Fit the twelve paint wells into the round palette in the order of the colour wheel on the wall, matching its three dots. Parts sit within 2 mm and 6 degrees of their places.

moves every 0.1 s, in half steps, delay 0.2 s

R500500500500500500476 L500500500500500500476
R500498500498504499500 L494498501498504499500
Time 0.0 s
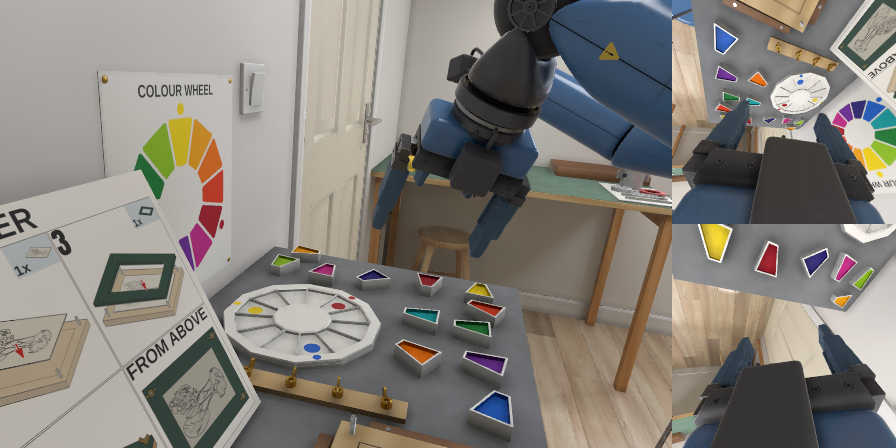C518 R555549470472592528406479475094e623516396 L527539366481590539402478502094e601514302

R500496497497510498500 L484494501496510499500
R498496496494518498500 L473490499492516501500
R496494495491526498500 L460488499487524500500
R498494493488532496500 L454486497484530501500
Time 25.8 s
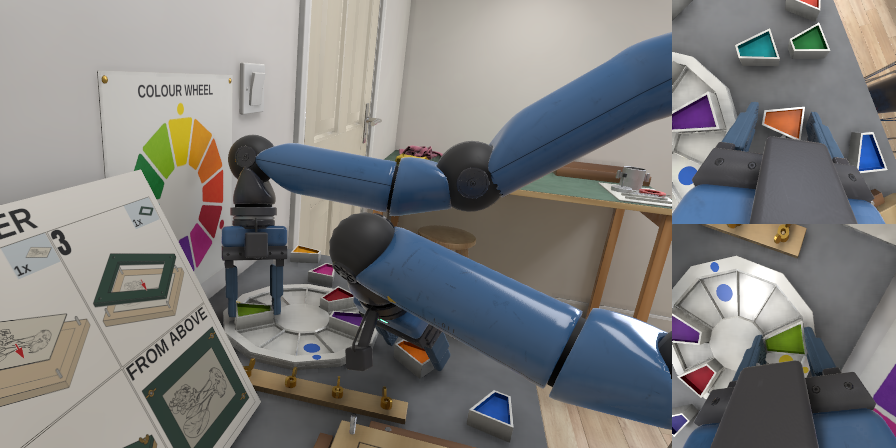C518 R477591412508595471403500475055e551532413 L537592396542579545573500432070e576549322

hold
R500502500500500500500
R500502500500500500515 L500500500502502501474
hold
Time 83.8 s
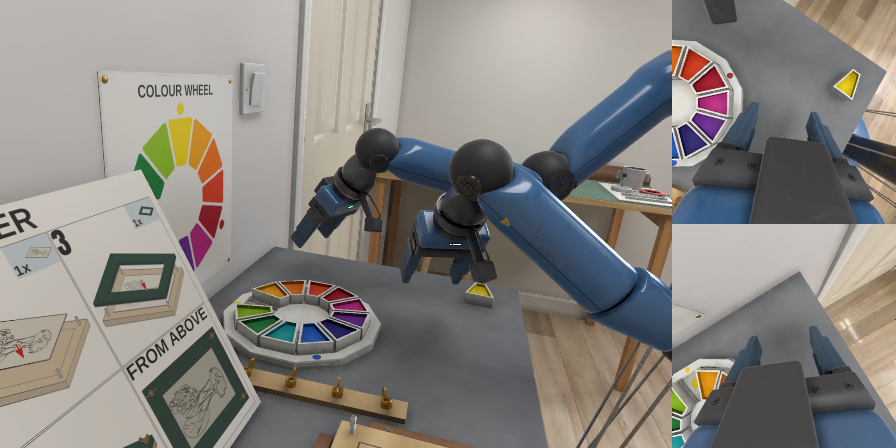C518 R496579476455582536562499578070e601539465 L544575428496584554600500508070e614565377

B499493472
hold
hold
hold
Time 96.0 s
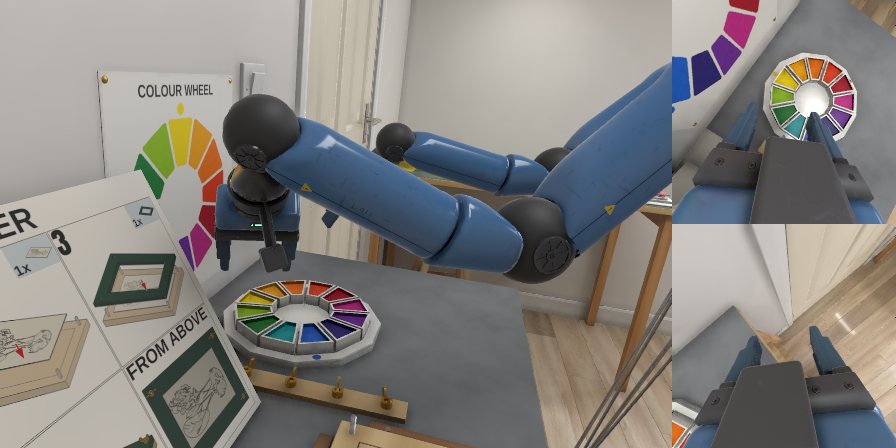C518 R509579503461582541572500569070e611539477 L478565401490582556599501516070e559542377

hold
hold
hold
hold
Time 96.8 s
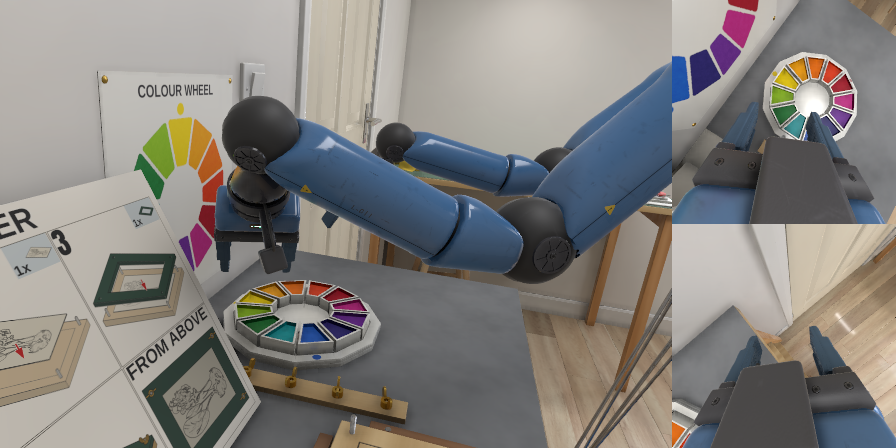C518 R508579503461582541572500569070e611539477 L478565401491582556599501515070e559542377

done
